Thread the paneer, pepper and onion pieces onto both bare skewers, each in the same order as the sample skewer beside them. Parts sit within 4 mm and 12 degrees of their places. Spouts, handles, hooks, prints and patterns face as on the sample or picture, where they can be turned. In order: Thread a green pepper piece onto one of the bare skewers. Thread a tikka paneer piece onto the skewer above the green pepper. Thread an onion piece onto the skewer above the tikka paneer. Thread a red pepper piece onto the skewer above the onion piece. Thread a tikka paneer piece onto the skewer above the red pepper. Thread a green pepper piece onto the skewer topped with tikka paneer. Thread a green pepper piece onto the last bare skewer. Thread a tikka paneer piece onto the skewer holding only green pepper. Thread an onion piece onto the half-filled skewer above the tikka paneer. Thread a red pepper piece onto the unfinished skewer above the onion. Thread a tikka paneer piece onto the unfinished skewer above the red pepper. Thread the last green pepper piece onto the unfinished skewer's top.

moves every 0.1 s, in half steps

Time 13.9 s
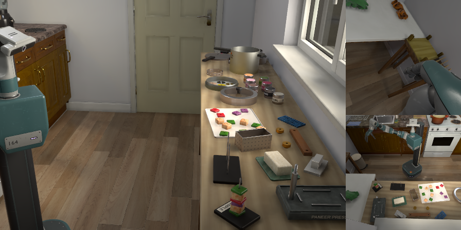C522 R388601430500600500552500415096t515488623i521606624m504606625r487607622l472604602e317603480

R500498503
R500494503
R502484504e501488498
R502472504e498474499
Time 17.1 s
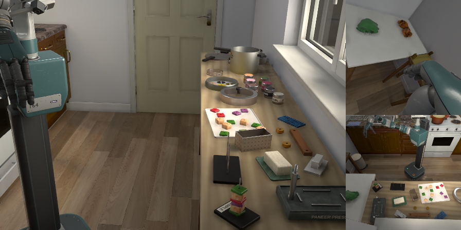C522 R419568447500600501558500418096t515488623i521606624m504606625r487607622l472604602e342570490

B500554519
B500559521
B500563522
B499566523
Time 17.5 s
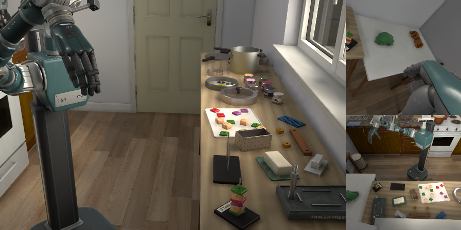C522 R450568467500600501563500422096t515488623i521606624m504606625r487607622l472604602e369570505

B499568524
B499569525
B500571525
B500572526
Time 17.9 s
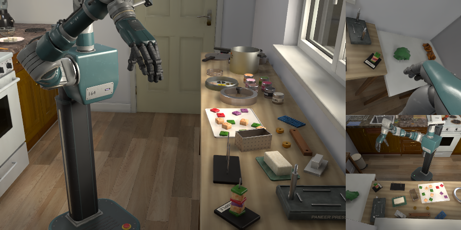C522 R485568492500600501569500427096t515488623i521606624m504606625r487607622l472604602e401570524

B499572526
B499571525
B500570524
B500568524
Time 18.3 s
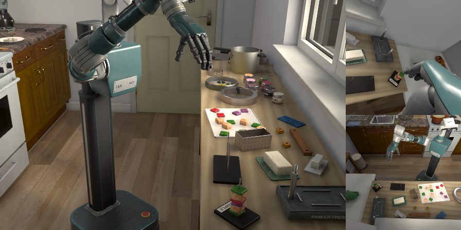C522 R519568521500600501574500433096t515488623i521606624m504606625r487607622l472604602e433570546

B499565524
B499562523
B500559521
B500555519
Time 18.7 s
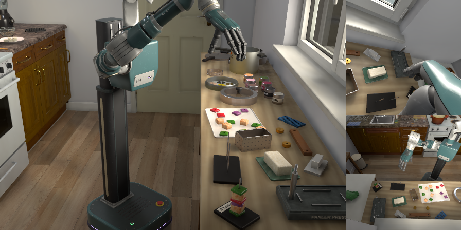C522 R546568548500600501578500438096t515488623i521606624m504606625r487607622l472604602e459570567

B500551518
B500545516
B500539514
B500534512
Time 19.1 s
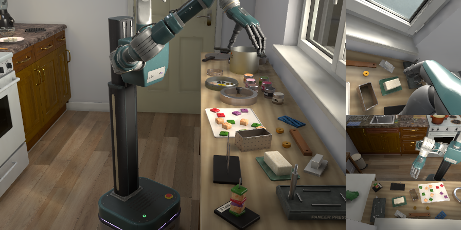C522 R564568568500600501581500442096t515488623i521606624m504606625r487607622l472604602e477570584

B500528510
B500521507
B501514505
B501508503
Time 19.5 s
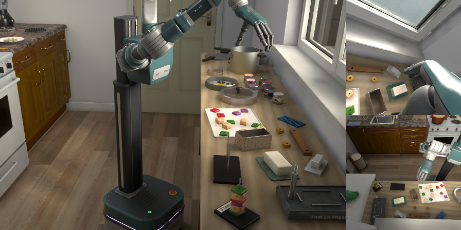C522 R571568577500600500582500443096t515488623i521606624m504606625r487607622l472604602e485570593

hold
hold
hold
hold
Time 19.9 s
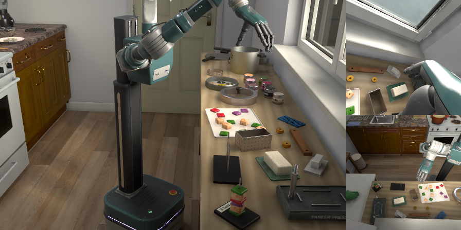C522 R571568577500600501582500443096t515488623i521606624m504606625r487607622l472604602e486570593

hold
hold
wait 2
Rm500499500
Ri498500500m500488501r500494501l500499500
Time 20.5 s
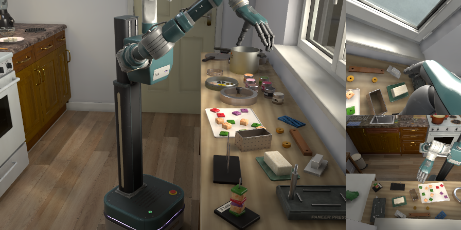C522 R572568577500600501582500443096t515488623i521606624m504606625r487607622l472604602e486570594

Ri496500500m500457488r500467498l502482507
Ri495500500m502443464r502439474l505451500
Rm502458455r502446453l507438474
Ri498500500m502482467r504472453l505458452
